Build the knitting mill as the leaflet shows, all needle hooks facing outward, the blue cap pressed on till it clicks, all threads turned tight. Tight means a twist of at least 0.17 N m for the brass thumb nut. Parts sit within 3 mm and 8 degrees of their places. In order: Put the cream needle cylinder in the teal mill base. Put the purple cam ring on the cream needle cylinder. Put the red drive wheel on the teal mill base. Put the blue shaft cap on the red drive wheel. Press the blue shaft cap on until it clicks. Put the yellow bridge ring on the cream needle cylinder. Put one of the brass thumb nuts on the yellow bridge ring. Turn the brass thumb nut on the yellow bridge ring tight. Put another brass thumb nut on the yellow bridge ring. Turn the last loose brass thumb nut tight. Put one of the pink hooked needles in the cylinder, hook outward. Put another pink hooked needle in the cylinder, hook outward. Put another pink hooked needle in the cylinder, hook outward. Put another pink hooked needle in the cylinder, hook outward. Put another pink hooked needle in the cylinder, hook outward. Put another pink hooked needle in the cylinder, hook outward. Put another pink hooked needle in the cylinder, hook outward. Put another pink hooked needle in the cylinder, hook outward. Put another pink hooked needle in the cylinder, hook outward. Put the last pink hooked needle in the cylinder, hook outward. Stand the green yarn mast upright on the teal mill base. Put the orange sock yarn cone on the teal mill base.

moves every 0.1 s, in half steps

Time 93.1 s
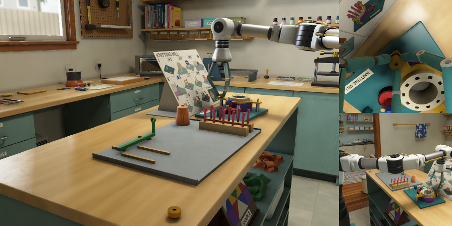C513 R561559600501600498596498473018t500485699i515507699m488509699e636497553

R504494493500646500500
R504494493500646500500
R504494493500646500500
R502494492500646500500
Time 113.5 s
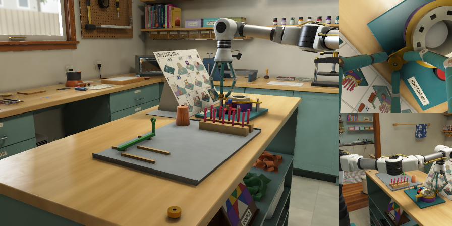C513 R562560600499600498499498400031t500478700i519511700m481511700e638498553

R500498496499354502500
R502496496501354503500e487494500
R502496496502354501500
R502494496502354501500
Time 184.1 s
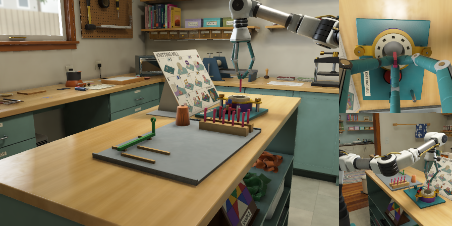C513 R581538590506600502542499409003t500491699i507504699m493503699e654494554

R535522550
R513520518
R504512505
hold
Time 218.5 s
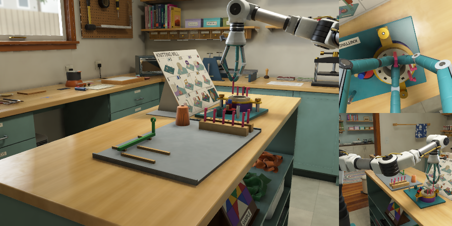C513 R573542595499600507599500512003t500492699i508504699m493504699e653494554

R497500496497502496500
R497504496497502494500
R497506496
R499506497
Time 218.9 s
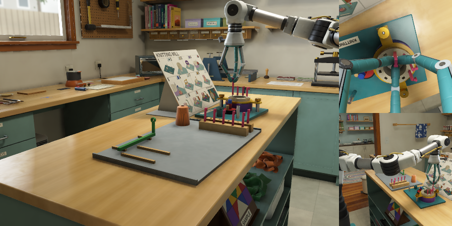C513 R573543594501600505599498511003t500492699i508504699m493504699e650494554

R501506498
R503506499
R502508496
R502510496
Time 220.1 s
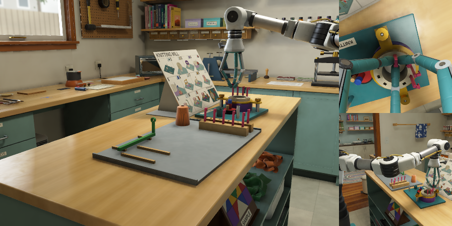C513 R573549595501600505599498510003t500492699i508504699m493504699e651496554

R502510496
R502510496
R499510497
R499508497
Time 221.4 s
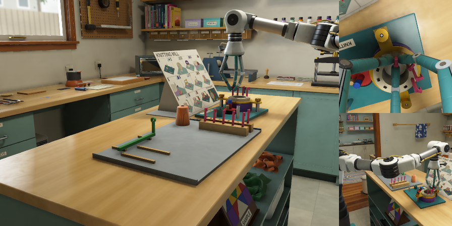C513 R573552594501600504599499510006t500491699i509505700m492505700e652497554

Rt500497500i502501500m498501500
Rt500496500i504502500m495503500
hold
Rt500497500
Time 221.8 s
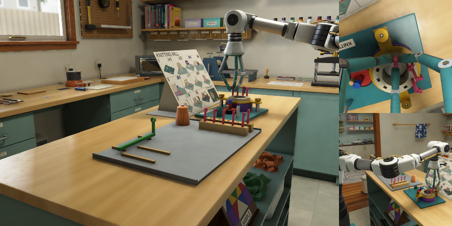C513 R573552595501600504599499510015t500486699i512507699m488507700e652497554

hold
R502486496
R501468494
R501452471500494500500
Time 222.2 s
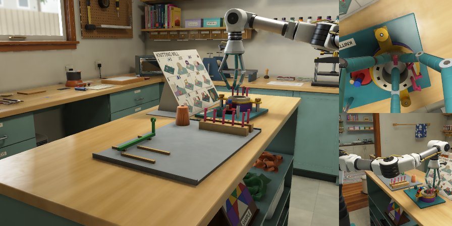C513 R573550594501600504599499510018t500484699i513508699m487508700e652497554

R499446432500486500500e506484501
R498454391498478499500e518490500
R498470361498470499500e522496500
R498484348496464498500e522502500
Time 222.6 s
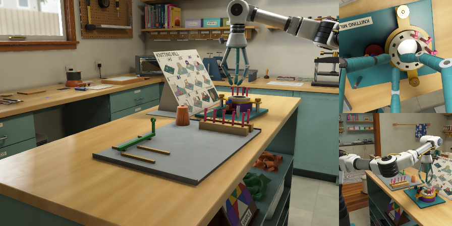C513 R573544581501600504598498520018t500484699i513508699m487508700e655495554

R498492343496458498500
R499496342496454498500
R498498343496452498500
R499498342496452500500
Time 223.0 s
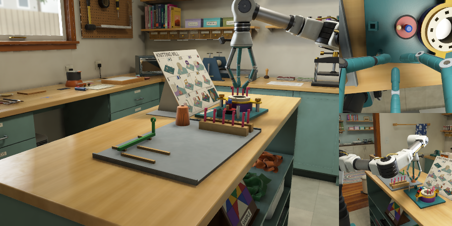C513 R572543556501600504590498544018t500484699i513508699m487508700e656496554

R498496343494452499500
R498498343494454499500
R498502343496456500500
R498514348496460500500e456500497
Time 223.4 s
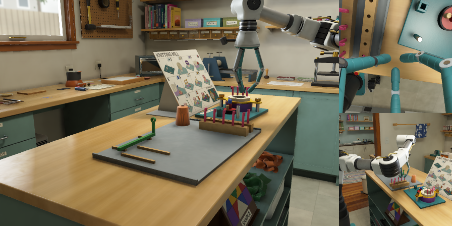C513 R571543527500600502573499568018t500484699i513508699m487508700e652496554

R498530357496466500500e456502497
R500542387496474498500e465504498
R500548426498482499500
R502540462
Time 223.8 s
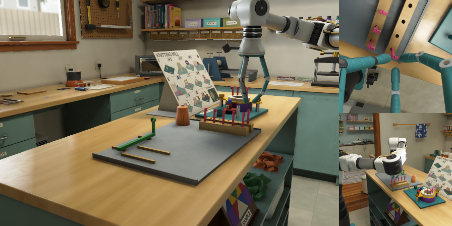C513 R570550510500600501562499578018t500484699i513508699m487508700e644496554

R503526486497496501500
hold
hold
hold
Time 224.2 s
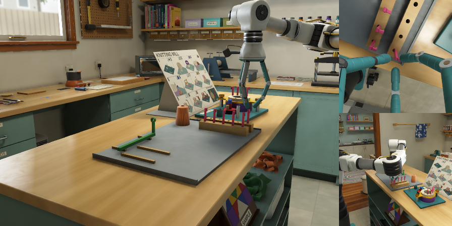C513 R571553509500600500562500579018t500484699i513508699m487508700e645497554

hold
R499510497
R498524499
R498534499
R500534500
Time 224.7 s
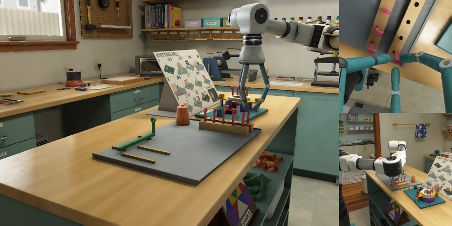C513 R570556509500600500562500579018t500484699i513508699m487508700e645498554

R501524498
hold
hold
Rt500502500i498499500m503498500
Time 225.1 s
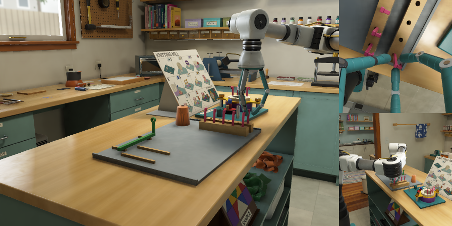C513 R570559509500600500562500579018t500484699i513508699m487508700e645500554

Rt500504500i496498500m505497500
hold
Rt500504500i496498500m505497500
Rt500504500i496498500m505497500
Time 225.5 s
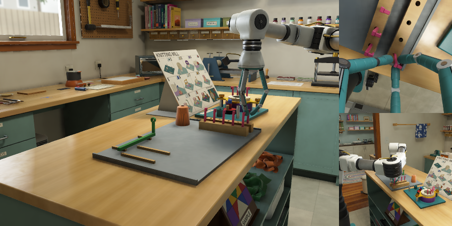C513 R570559509500600500562500579008t500489699i509505699m492505700e645500554

Ri496497500m505497500
Rt500500501i499500500m501500500
Rt500503499i494497498m506497497
Rt500507497i490495496m510495495
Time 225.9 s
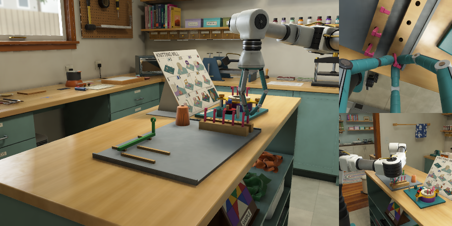C513 R570559509500600500562500579005t500491699i508504700m493504700e645500554

hold
hold
Rt500505498
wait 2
R501478498
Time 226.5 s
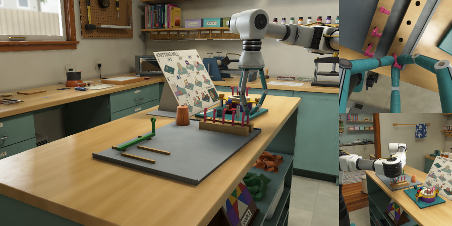C513 R570559509500600500562500579003t500491699i508504700m494503700e645500554

R501456498
R502420505500508500500
R506398519500518500500
R514398555501532498500
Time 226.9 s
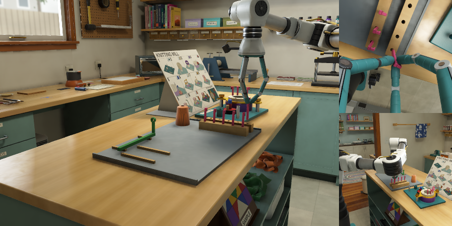C513 R571547511500600500566500575003t500491699i508504700m494503699e645497554

R523414591502546496500
R530444624502558496500
R534468639502568496500
R535484645504572497500e572500501
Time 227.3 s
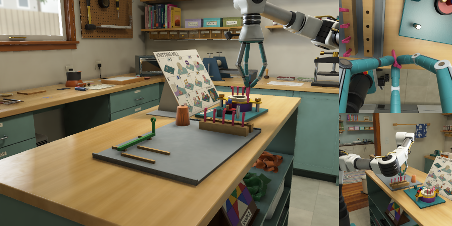C513 R575538531502600499587499550003t500491699i508504700m494503699e653495554

R537492646504576497500
R534496646504576497500
R534498646504576497500
R534498646505572496500i490496496m508494497
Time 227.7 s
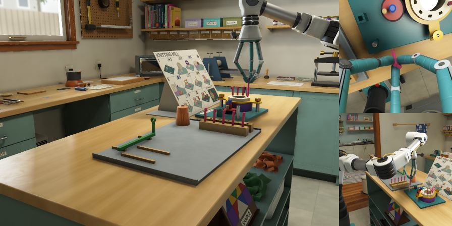C513 R580538552503600499599497514003t500491699i508504700m494503699e662495554

R535498645506568497500
R535500640506558497500
R533504628505548498500
R524514592504532500500i492495496m510496496
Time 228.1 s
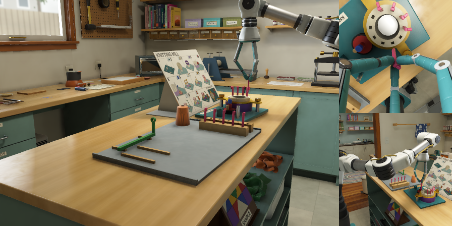C513 R586538576505600499598495479003t500491699i507505699m493503700e663496554

R514524555
R508520520503506499500
hold
hold
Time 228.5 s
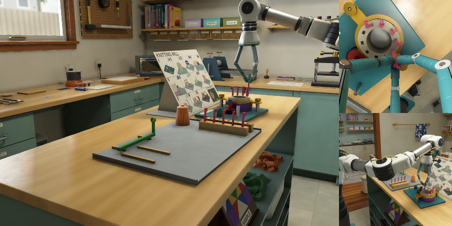C513 R588542584505600500596495472003t500491699i507504699m493503700e664496554

R500498496
hold
hold
R501498498497496501500
R502500501491492500500
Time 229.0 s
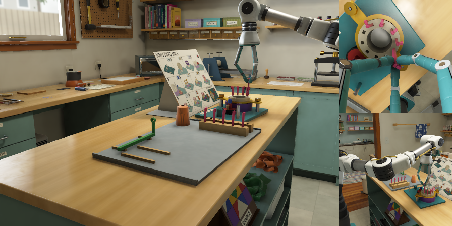C513 R588542583505600500596495473003t500491699i507504699m493503700e664496554

R502504501489490499500
R502506501491492500500
R501508498
R502506496
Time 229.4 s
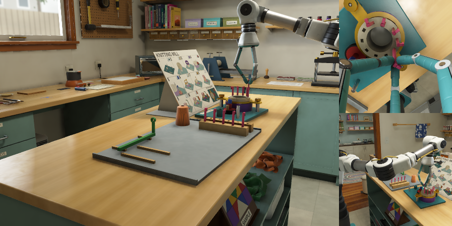C513 R588543584506600495597493477003t500491699i507504699m493503700e663497554

R502506496
R500508496
R500510496
R502510496
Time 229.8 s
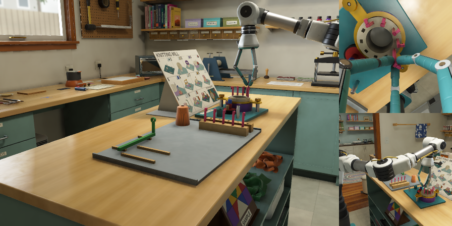C513 R588545584505600495597494477003t500491699i507504699m493503700e663497554

R502510496
R501510498
R501512498
R502512496
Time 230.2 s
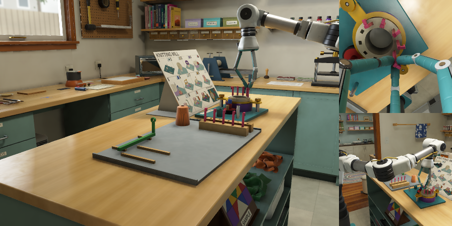C513 R588548584505600495597494477003t500491699i507504699m493503700e664498554

R502512496
R502510496
R500510496
R500510496
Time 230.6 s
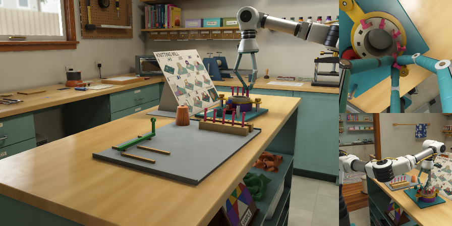C513 R588550584505600495597494477003t500491699i507504699m493503700e664498554

R502512496500502500500
R502512496
R502510496
hold
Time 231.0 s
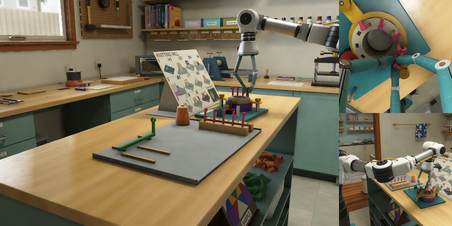C513 R588552583506600495597493476003t500491699i507504699m493503700e665499554

hold
Ri493495497
R501496498
hold
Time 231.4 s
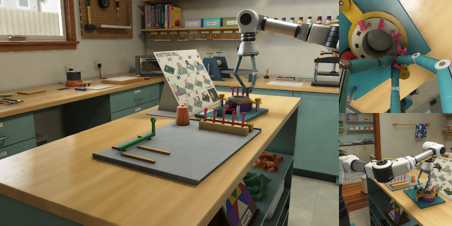C513 R588552584506600495597493476003t500491699i508504699m494503700e665499554

Rt500504499i494496498m507496497
Rt500501499i498499499m502499499
Rt500499500i500501500m499500500
Rt500499500i501501500m499501500
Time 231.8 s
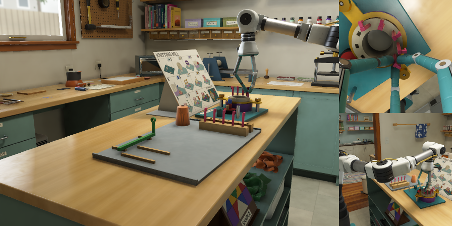C513 R588552584505600495597493476006t500490699i508505699m492504700e665499554

Rt500498500i502501500m498501500
Rt500497500i502501500m498501500
Rt500496500i503502500m497502500
Ri503502500m495503500
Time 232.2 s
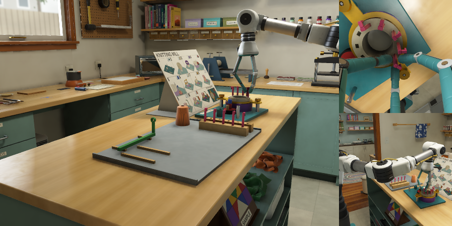C513 R588552584505600495597493476013t500486699i511506699m490505700e665499554

hold
Rt500499501m498502500
R502494496
R500478496i501500500
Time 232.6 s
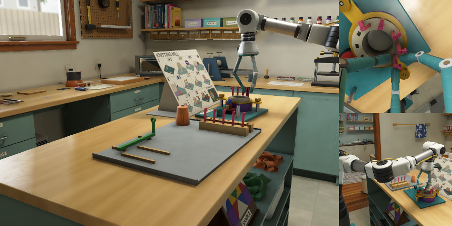C513 R588552584506600495597493476017t500485700i513507699m487508700e665499554

R497460489502502501500e490488502
R473448461502508501500e477484501
R448450428503516499500e465480502
R425464398503524499500e452488502
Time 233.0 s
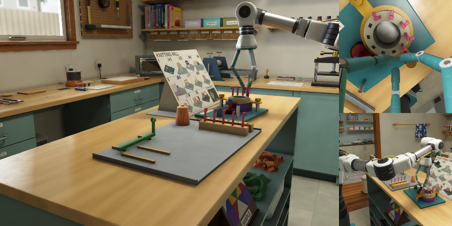C513 R583545577505600496596494471018t500485700i514507699m487508700e662497554

R412478382504530500500
R408488378504536502500
R407492375504540502500
R407496375504544502500
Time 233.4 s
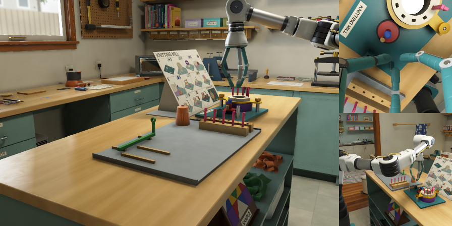C513 R568543558504600497588495452018t500485700i514507699m487508700e652495554

R407498375504544502500
R408498373503546504500
R408498373503544504500e409490484
R407500375503542504500
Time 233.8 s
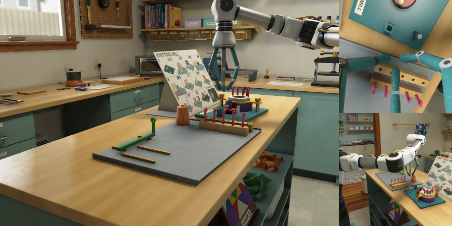C513 R554543541502600499575497434018t500485700i514507699m487508700e637495553

R409506376503538504500
R412520382503534504500
R424536395501530503500
R446546427501522503500
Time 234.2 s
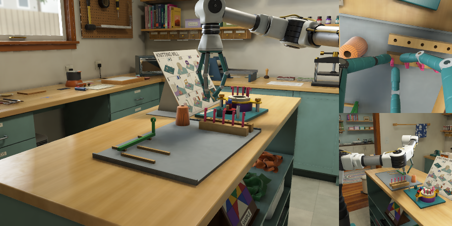C513 R537547520501600500559500419018t500485700i514507699m487508700e621494548

R470546457
R490532481499506502500
hold
R502504496
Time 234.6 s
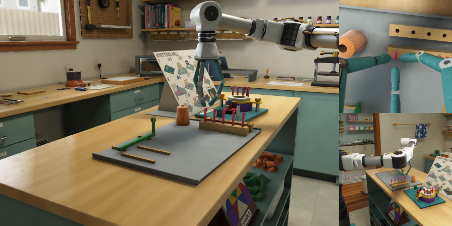C513 R535553517500600500556500417018t500485700i514507699m487508700e617496547

hold
hold
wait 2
R501510498
R501522498
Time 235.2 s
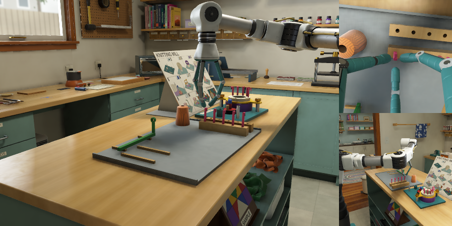C513 R535554517500600500556500417018t500485700i514507699m487508700e617497547

R501534498
R501534498
R501524498
hold
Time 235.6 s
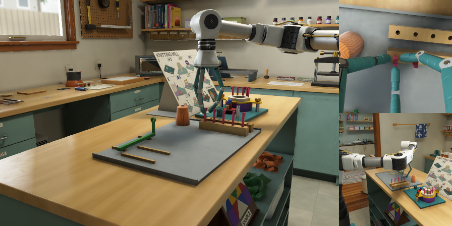C513 R535559517500600500556500417018t500485700i514507699m487508700e617499547

hold
Rt500503500i498499500m503498500
Rt500506500i496498500m505497500
Ri496498500m505497500
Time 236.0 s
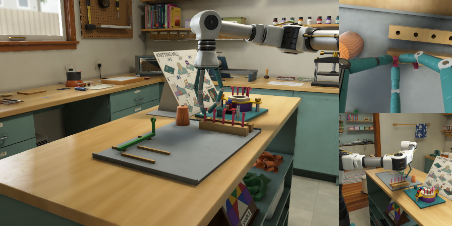C513 R535559517500600500556500417010t500489700i511506699m490506700e617499547

Rt500506500i496498500m505497500
Rt500506500i496498500m505497500
Rt500502500i496498500m505497500
Rt500503498i496498498m505497497
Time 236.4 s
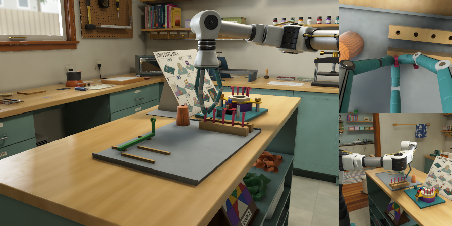C513 R535559517500600500556500417005t500492700i509505700m493504701e617499547

Rt500507497i491494496m510494495
Rt500508497
Rm509495496
hold
hold
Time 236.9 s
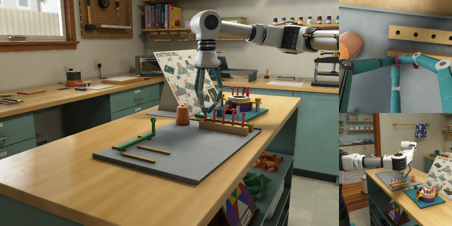C513 R535559517500600500556500417003t500493699i509505699m494504699e617499547

R501478498
R503454499500498500500
R505418507502488501500
R513396523502474501500
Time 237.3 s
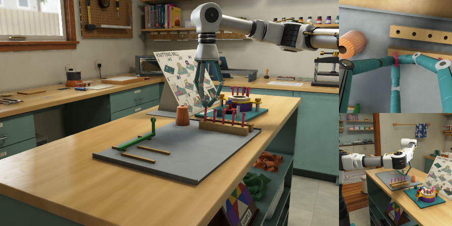C513 R535552518500600500558500419003t500493699i509505699m494504699e617497547

R530396559502452501500
R547414592502432501500e558468519
R562444620504416502500e579482525
R568470634504404500500e588492526
